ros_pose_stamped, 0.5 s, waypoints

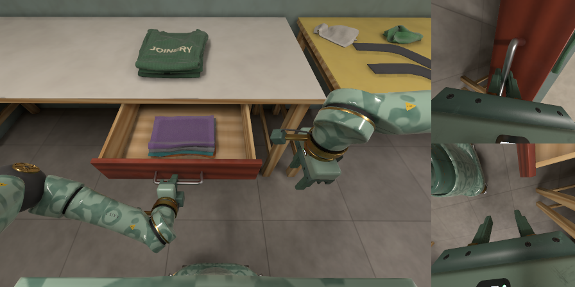R 366 -205 868, 0 0 -100, 100 -1 0, 48. L 426 142 696, 86 1 -51, 51 -1 86, 12. Base. Head 0 55. Camera 169 0 1287, 57 0 -82, 0 -100 0
right_pose: {position: {x: 0.3659, y: -0.2052, z: 0.8681}, orientation: {x: -0.710, y: -0.704, z: 0.003, w: 0.000}}
right_gripper: {position: 0.0482}
left_pose: {position: {x: 0.4263, y: 0.1419, z: 0.6957}, orientation: {x: 0.614, y: 0.615, z: 0.354, w: 0.346}}
left_gripper: {position: 0.0118}
base: {forward: 0.0000, left: 0.0000, turn_left: 0.000}
head: {pan: 0.002, tilt: 0.961}

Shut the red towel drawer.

right_pose: {position: {x: 0.3663, y: -0.2053, z: 0.8678}, orientation: {x: -0.710, y: -0.704, z: 0.003, w: 0.001}}
left_pose: {position: {x: 0.6275, y: 0.1427, z: 0.7001}, orientation: {x: 0.612, y: 0.614, z: 0.356, w: 0.349}}
left_gripper: {position: 0.0000}
base: {forward: 0.0000, left: -0.0001, turn_left: 0.000}
